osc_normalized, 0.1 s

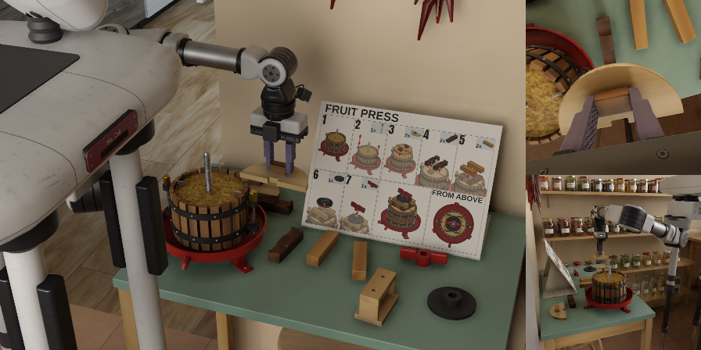R 579 -229 246, 0 -1 -100, -10 -99 1, 35. Base. Camera -825 -750 1113, 80 32 -51, 36 -93 -3

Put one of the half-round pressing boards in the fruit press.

[0.132, 0.124, -0.001, -0.004, 0.002, 0.022, 0.54, 0.000, 0.000, 0.000]
